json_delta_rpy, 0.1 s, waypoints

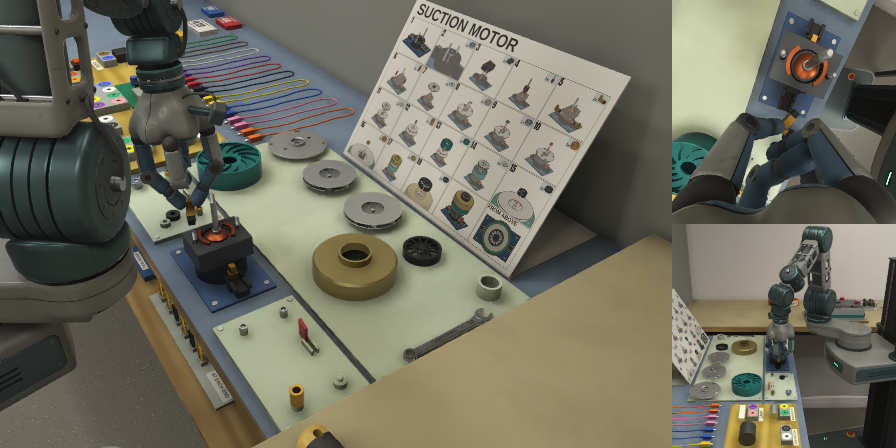R 389 22 877, -3 -16 -99, -82 57 -6, 2, tips 0 -12 157, -15 0 128, 0 9 158, 23 0 97. Base. Camera 22 -642 1349, 58 57 -58, 71 -71 1

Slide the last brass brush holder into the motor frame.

{"arm": {"position": {"x": 1.1, "y": -13.3, "z": -6.0}, "rotation": {"roll": -1.6, "pitch": 4.2, "yaw": 18.0}, "grip": 0.00, "thumb": {"thumb_x": 0.0, "thumb_y": 12.5, "thumb_z": -6.9}, "index": {"index_x": -3.4, "index_y": 0.0, "index_z": -2.8}, "middle": {"middle_x": 0.0, "middle_y": -16.4, "middle_z": -9.6}, "ring": {"ring_x": 0.8, "ring_y": 0.0, "ring_z": 1.3}}}
